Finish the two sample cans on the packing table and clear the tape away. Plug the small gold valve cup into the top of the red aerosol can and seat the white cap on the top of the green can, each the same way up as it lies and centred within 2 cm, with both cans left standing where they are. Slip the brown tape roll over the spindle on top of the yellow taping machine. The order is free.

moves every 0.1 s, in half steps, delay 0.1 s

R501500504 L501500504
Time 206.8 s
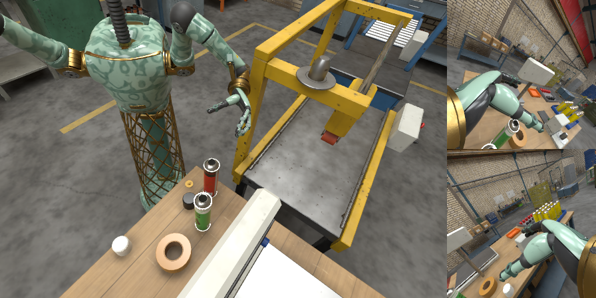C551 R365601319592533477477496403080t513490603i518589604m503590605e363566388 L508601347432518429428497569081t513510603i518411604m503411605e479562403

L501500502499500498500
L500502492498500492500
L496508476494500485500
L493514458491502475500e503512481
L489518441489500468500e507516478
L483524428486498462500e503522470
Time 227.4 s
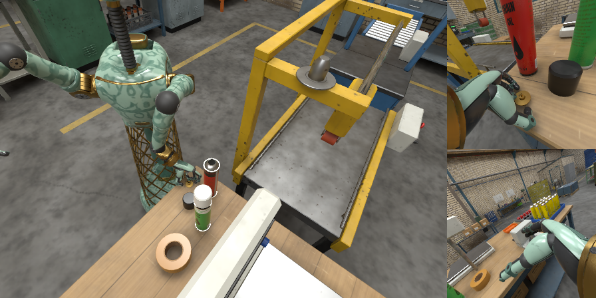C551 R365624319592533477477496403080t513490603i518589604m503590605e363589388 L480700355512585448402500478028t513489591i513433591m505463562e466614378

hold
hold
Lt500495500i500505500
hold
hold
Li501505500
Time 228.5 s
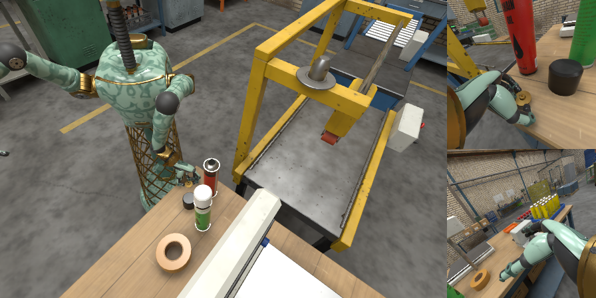C551 R365624319592533477477496403080t513490603i518589604m503590605e363589388 L480701355512585448402500478020t514485590i514442591m505463562e466614378

Lt500496500i501502499m500500497
L501490502t500496499
L502468501t500496499i501504499m500500497
L505442503t500498500m500500497
L505420503500498500500t500499500i500503500
L503406503
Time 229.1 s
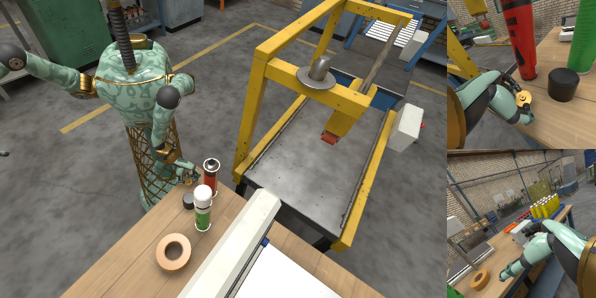C551 R365624319592533478477496403080t513490603i518589604m503590605e363589388 L480692355512585448403500478017t514482591i515443591m505463558e469604383

L502398506500496500500
L502394508i500503499
L502394508500500500500t500498499
L508396508500506500500t500496499i500505499m500500499
L518398506500514500500m500500498
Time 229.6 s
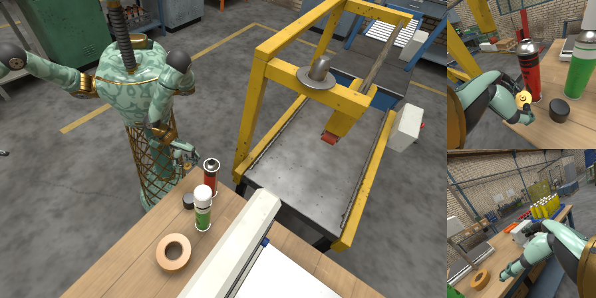C551 R365624319592533478478496403080t513490603i518589604m503590605e363589388 L480663356512585449403500477016t514482591i514443591m505463557e478585402

L536406497500518500500e578486562
L556418485500520500500t500496498e604514543
L570440475499518498500e604536526
L573468470498514499500e586546511
L563492473498510499500e561542503
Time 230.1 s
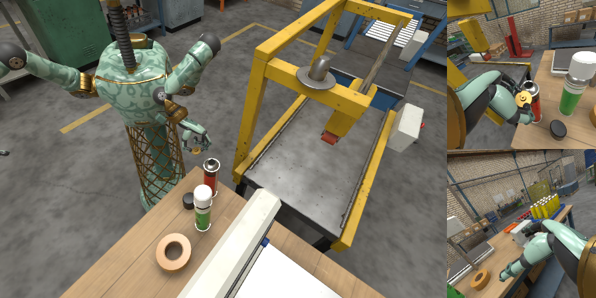C551 R365623319592533478478496403080t513490603i518589604m503590605e363589388 L493642352503585448400499493016t514482591i514443592m505463555e503589414

L546508480e536530495
L528512488499502498500
L512506497t500497498i501504498
Lt500498499i501503499
Lm500500501
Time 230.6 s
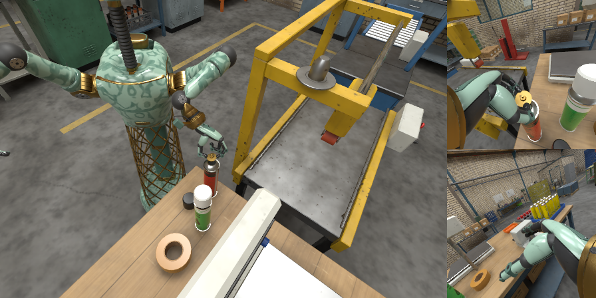C551 R365624319592533477477496403080t513490603i518589604m503590605e363589388 L501643348501585447400500497016t514481591i514443592m505463555e508593414

Li500503499
L501506502t500498498i500504499m500500502
L503514503
L503516503
L501516504
